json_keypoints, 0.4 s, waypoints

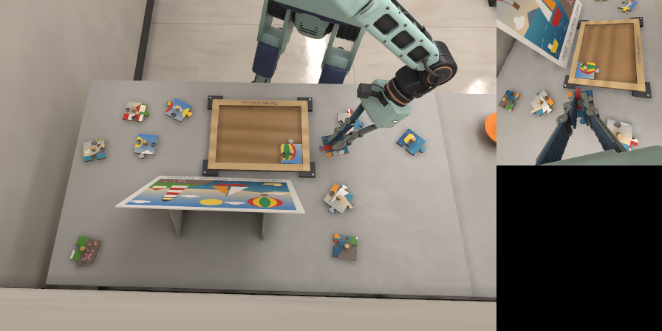R 418 204 86, 38 -39 -84, -73 -69 -2, 10. Base. Camera 847 142 895, -32 -15 -94, -39 92 -1
{"arm": {"points": [371.9, 249.8, 187.0, 429.0, 214.1, 86.5, 406.9, 193.1, 86.1]}, "base": [0.0, 0.0, 0.000]}

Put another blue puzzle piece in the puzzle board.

{"arm": {"points": [347.1, 98.8, 190.2, 392.4, 50.0, 89.9, 375.6, 38.8, 89.8]}}
